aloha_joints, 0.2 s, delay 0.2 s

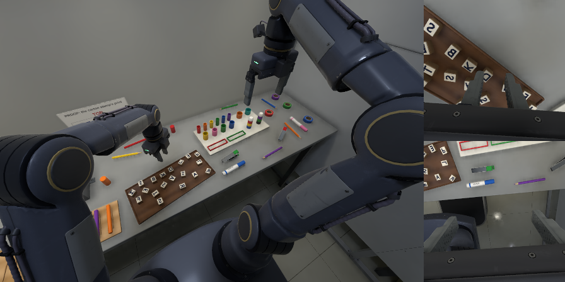R joints 27 -4 23 73 -19 107 -11, 336 -365 377, 0 0 -100, 0 -100 0, 110. L joints -43 48 -18 80 -5 63 76, 483 -29 97, 0 0 -100, 69 -72 0, 31. Torso joints 438. Base. Camera 41 -37 648, 58 -30 -76, -46 -89 0
[-0.745, 0.834, -0.309, 1.401, -0.089, 1.104, 1.322, 0.28, 0.475, -0.062, 0.395, 1.282, -0.340, 1.870, -0.188, 1.00, 0.438, 0.000, 0.000, 0.000]

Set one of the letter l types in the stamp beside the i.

[-0.800, 0.969, -0.260, 1.346, -0.073, 1.053, 1.348, 0.28, 0.475, -0.062, 0.395, 1.282, -0.340, 1.870, -0.186, 1.00, 0.438, 0.000, 0.000, 0.000]
